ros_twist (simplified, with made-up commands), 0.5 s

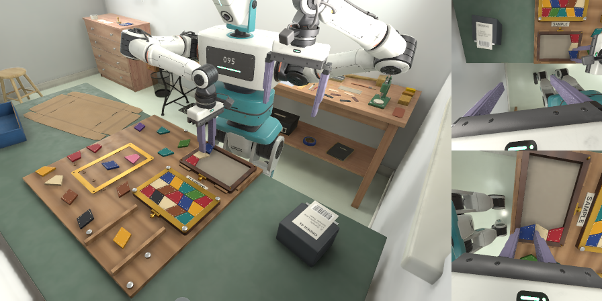R 366 43 40, 0 -1 -100, 99 -14 0, 38. L 330 300 261, 0 0 -100, 0 -100 0, 128. Base. Camera 988 476 602, -69 -39 -61, -51 86 2

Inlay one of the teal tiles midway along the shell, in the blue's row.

right_twist: {linear: {x: 0.000, y: 0.000, z: 0.000}, angular: {x: 0.00, y: 0.00, z: 0.00}}
right_gripper: {position: 0.053}
left_twist: {linear: {x: 0.000, y: 0.000, z: 0.000}, angular: {x: 0.00, y: 0.00, z: 0.00}}
left_gripper: {position: 0.128}
cmd_vel: {linear: {x: 0.000, y: 0.000}, angular: {z: 0.000}}
